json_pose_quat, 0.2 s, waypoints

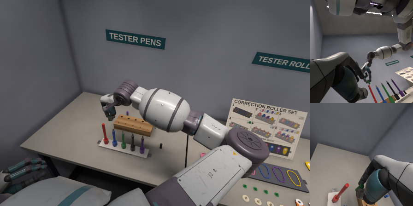R 603 21 1051, 5 9 -100, 55 83 10, 2, tips 21 41 153, 24 70 155, 9 55 79. L 293 177 966, 78 -57 -26, -21 15 -97, 30, tips 22 -33 154, 30 -83 155, 6 -84 154. Base. Camera 74 -304 1598, 79 13 -60, 23 -97 8
{"right": {"position": [0.603, 0.021, 1.051], "rotation": [0.011, 0.288, 0.956, 0.048], "gripper": 0.002, "thumb": [0.021, 0.041, 0.153], "index": [0.024, 0.070, 0.155], "middle": [0.009, 0.055, 0.079]}, "left": {"position": [0.293, 0.177, 0.966], "rotation": [0.273, -0.360, 0.708, -0.543], "gripper": 0.030, "thumb": [0.022, -0.033, 0.154], "index": [0.030, -0.083, 0.155], "middle": [0.006, -0.084, 0.154]}, "base": [0.000, 0.000, 0.000]}

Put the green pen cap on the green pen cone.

{"right": {"position": [0.587, -0.032, 1.070], "rotation": [0.009, 0.294, 0.955, 0.044], "gripper": 0.000, "thumb": [0.022, 0.047, 0.151], "index": [0.025, 0.064, 0.153], "middle": [0.009, 0.056, 0.079]}, "left": {"gripper": 0.031, "index": [0.030, -0.083, 0.154], "middle": [0.006, -0.083, 0.154]}, "base": [0.000, -0.001, 0.001]}
